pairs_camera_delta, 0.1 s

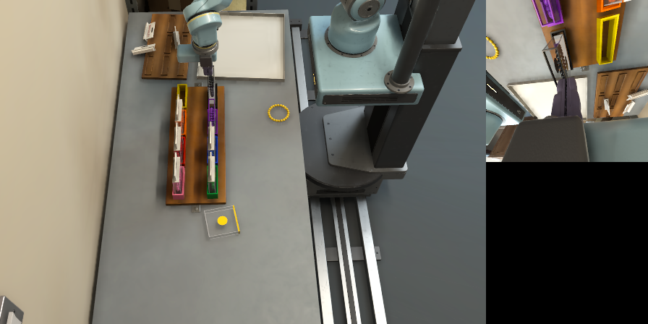R -98 -257 1517, 2 55 84, -100 3 0, 1. Base. Camera 1281, 0 -53 -85

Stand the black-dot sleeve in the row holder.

position x=+0 y=+6 z=+11 rotation rx=+0.0 ry=+0.1 rz=-0.1 grip=-1 | base forward=+0 left=+0 turn_left=+0.0
